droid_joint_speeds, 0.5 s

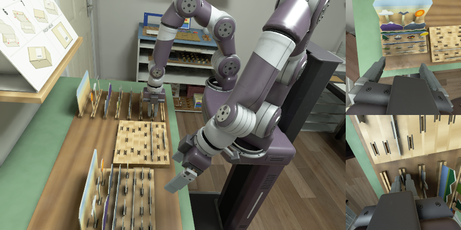R joints -4 22 31 116 0 11 -86, 349 -166 42, -1 0 -100, 100 2 -1, 16. L joints 47 -12 24 135 54 29 -108, 302 318 204, 44 -11 -89, -24 -97 0, 94. Torso joints 708. Base. Camera 399 721 675, -13 -80 -58, -99 7 13

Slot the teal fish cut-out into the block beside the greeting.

[0.00, 0.00, 0.00, 0.00, 0.01, 0.01, -0.01, 0.95, 0.00, 0.00, 0.00, 0.00, 0.00, 0.00, 0.00, 0.00, 0.000, 0.000, 0.000, 0.000]
